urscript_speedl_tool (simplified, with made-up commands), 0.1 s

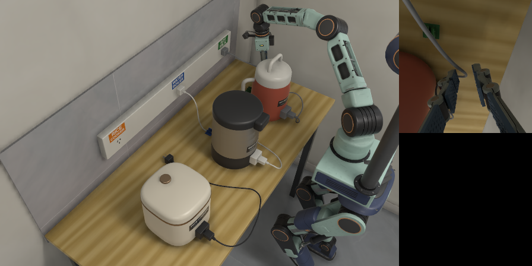R 323 1157 1529, 19 98 -5, 21 1 98, 26. Base. Camera 1273, 0 73 69, 100 -1 0

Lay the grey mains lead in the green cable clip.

speedl(in_tool([-0.002, -0.003, 0.017, -0.01, 0.06, -0.05]), a=5)
rq_move(207)
set_base([0.000, 0.000, 0.00])
